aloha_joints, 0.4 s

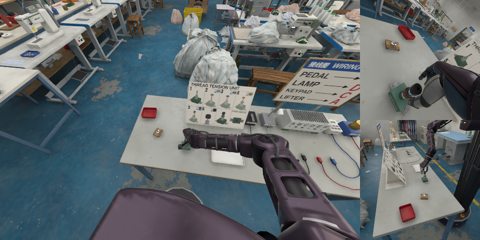R joints 62 6 -118 82 19 -43 81, 435 114 102, 0 0 -100, 79 61 0, 32, tips 12 8 105, 13 68 105, 5 37 62, -9 34 55, -18 33 50. Torso joints 871. Base. Camera 118 26 781, 52 21 -82, 37 -93 0
[1.088, 0.113, -2.052, 1.427, 0.323, -0.755, 1.418, 0.39, 0.012, 0.008, 0.105, 0.013, 0.068, 0.105, 0.005, 0.037, 0.062, -0.009, 0.034, 0.055, -0.018, 0.033, 0.050, 0.871, 0.000, 0.000, 0.000]

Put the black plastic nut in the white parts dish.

[1.086, 0.129, -2.051, 1.454, 0.311, -0.768, 1.423, 0.35, 0.013, 0.012, 0.105, 0.013, 0.066, 0.105, 0.005, 0.037, 0.061, -0.009, 0.034, 0.055, -0.017, 0.033, 0.050, 0.871, 0.000, 0.000, 0.000]
